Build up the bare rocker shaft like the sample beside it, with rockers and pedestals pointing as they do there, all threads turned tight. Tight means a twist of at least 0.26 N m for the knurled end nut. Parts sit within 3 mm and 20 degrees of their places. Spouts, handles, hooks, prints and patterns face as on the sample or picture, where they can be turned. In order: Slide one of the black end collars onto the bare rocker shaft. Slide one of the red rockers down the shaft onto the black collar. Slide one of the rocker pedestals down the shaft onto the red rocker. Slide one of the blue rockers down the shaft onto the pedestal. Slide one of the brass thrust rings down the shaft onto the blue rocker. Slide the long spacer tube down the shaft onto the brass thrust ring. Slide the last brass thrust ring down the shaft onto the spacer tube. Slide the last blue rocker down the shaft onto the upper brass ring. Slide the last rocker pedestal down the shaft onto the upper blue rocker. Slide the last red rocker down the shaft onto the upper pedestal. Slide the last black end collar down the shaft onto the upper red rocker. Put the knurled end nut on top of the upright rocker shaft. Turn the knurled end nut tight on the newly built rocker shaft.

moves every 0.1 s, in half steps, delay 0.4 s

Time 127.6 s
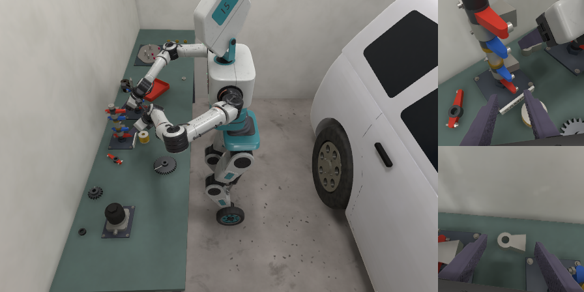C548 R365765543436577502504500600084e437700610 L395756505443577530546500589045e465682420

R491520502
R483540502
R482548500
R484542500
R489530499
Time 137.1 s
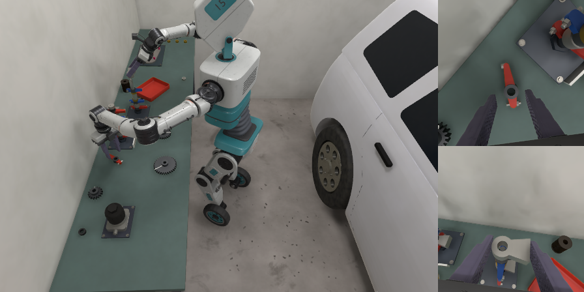C548 R382713574436577497496500600064e475676630 L374768474500600500560500580051e435686434

R502552499 L498542501
R499558498 L498550501
R500550500 L501544502500502500500
R502534499 L500532500
R500518500 L499520498
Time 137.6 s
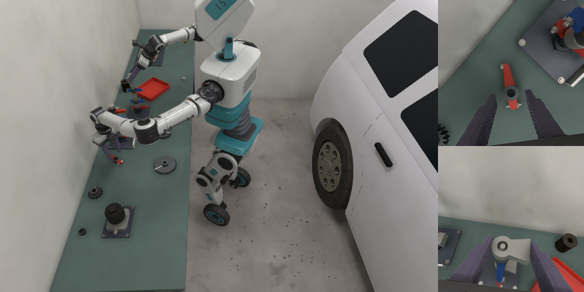C548 R381724573436577497496500600064e475681631 L373773474500600500560500580051e434687434

L500508500
hold
hold
R499500498500500500515 L500500500500500500460
L500500500500500500460
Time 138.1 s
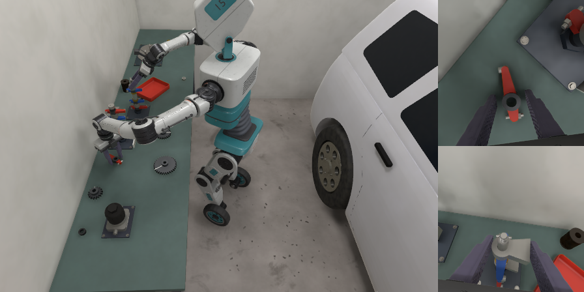C548 R381733573436577497496500600064e475686631 L373781474500600500560500580051e433688436

L500500500500500500460
hold
L500500500500500500464
hold
hold
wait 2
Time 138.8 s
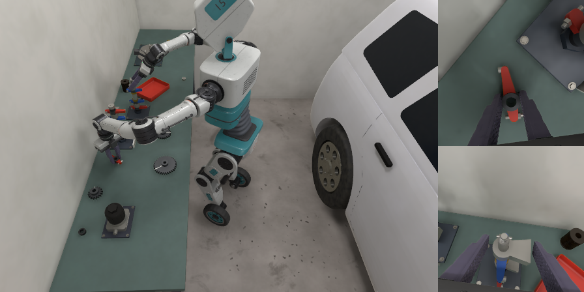C548 R381733573436577497496500600079e475686631 L373781474500600500560500580031e433688436

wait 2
R518482503 L505474503500506500500
R538466504 L512444505500512500500
R563460511502500499500 L523426511500522500500
R576472523500500494471 L532424515499532498500
R572496549501500489500 L536430516499538498500
R563520572501500483500 L537438518500538497500
R556534582501500480500 L536442519499538498500
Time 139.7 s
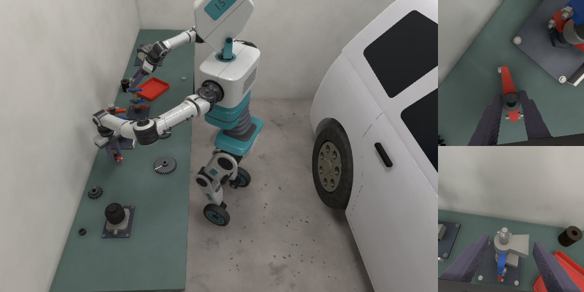C548 R389727574436577497496500600079e478682636 L376771475500600500568500574031e436687433

R550540584500500479500 L537446521499538498500
R548540585500500479500 L537448524497538497500
R548540585501500480500 L534446526497538497500
R548542585501500480500e547508538 L532446533499536498500
R548540585501500480500e547506536 L533446538500536500500e494480508
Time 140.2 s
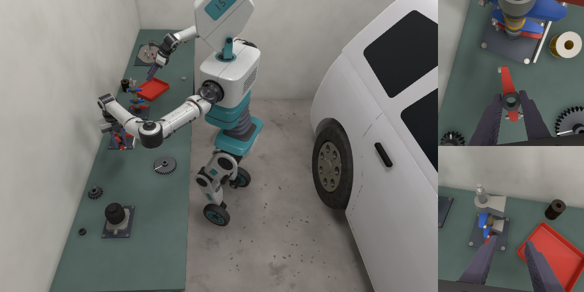C548 R406732593447585497495500600050e490684652 L386754480500600498590501544031e440686429

R547538584501500480500e546510531 L531444542500538500500
R547540584501502480500e545512527 L531444545499538498500
R548540585501502480500 L529446551500538497500
R548538585503500479500 L530446556502536499500
R547536584501500480500 L529442560500536500500
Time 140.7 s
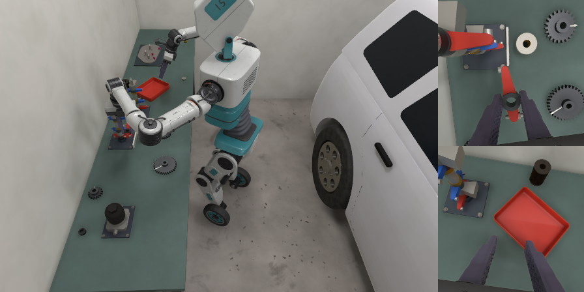C548 R420743617464593498495500600050e504687663 L396739489499600497600501509031e439681431

R548538585501500480500 L527442564500538500500
R548538585501500480500 L524446567502538499500
R547538584501500480500 L521450569502536499500e476456548
R546542580503500482500 L515454569502538499500e477458552
R542546575502500485500 L508458570502538499500e478462557
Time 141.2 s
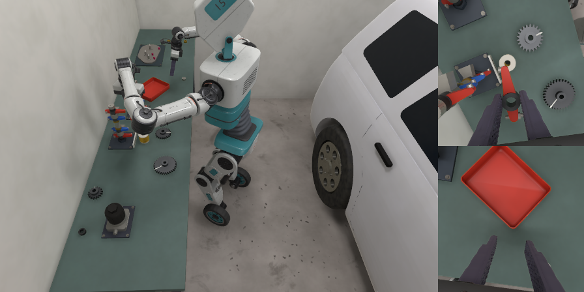C548 R433753640482598499496500600050e515691669 L404723505499600497596500473031e432673440

R532548557502500487500 L503466570502536499500
R520544535502500490500 L496470568503536500500
R508526515 L489476566503538500500
L484482567500538500500
R500500500 L479488567500538500500
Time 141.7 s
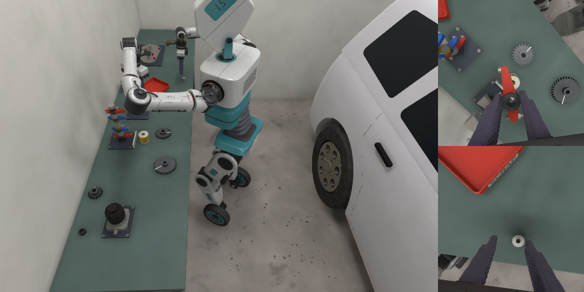C548 R445766661498600499495501600050e521694671 L407711525499600498580499441031e425662455

L473494566503538500500
L465500566503538500500
L460504564501536502500e490496567
L457508567501536502500e493498570
L457510567501538502500
